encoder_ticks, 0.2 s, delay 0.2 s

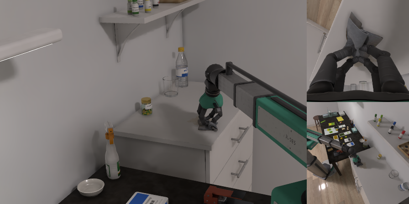R joints 95 135 135 0 -70 -90, -21 -832 882, -3 -35 -94, 100 -8 0, 1, tips 18 -7 144, 18 10 144, -18 6 147, -18 -3 146. Torso joints 782. Camera 689 658 1579, -28 -89 -34, -94 32 -6
3127,135,135,2048,1254,1024,1,18,-7,144,18,10,144,-18,6,147,-18,-3,146,782

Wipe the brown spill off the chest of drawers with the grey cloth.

3082,152,152,2048,1254,1022,0,18,19,128,18,-28,119,-18,-39,112,-18,39,112,782
